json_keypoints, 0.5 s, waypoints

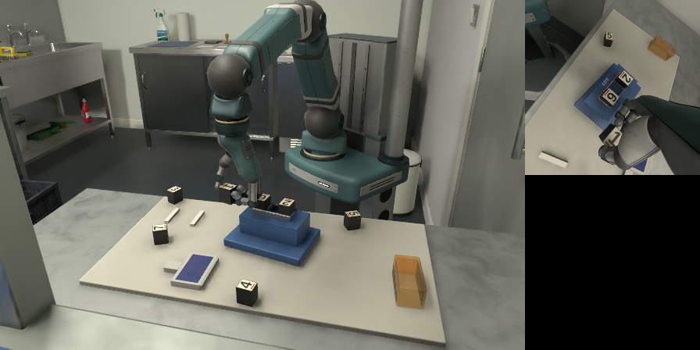R 534 201 949, 25 -55 -80, -32 73 -60, 21, tips 14 33 124, 23 68 95, 5 70 100. Base. Camera 915 849 1321, -54 -73 -41, -80 60 -2
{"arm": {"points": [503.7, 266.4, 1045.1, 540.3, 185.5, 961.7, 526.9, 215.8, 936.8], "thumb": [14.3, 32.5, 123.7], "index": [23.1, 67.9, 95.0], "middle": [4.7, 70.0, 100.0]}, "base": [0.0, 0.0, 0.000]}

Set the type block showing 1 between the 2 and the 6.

{"arm": {"points": [512.5, 297.3, 1062.7, 492.0, 217.2, 974.8, 497.4, 237.7, 958.8], "thumb": [15.3, 41.1, 121.5], "index": [22.9, 67.1, 95.0], "middle": [4.7, 68.5, 100.0]}, "base": [0.3, 0.0, 0.000]}
